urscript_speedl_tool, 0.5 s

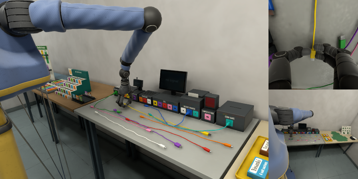R -118 550 1313, -8 99 8, -72 0 -69, 7, tips 0 -17 158, 15 9 159, -15 15 160. Base. Camera 570, -3 31 95, 100 9 0

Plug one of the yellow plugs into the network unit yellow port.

speedl(in_tool([-0.100, 0.007, -0.069, 0.12, -0.01, 0.99]), a=5)
rq_move(255)
set_thumb([0.000, 0.008, -0.008])
set_index([0.000, -0.006, -0.005])
set_middle([0.000, -0.008, -0.005])
set_base([0.000, 0.000, 0.000])
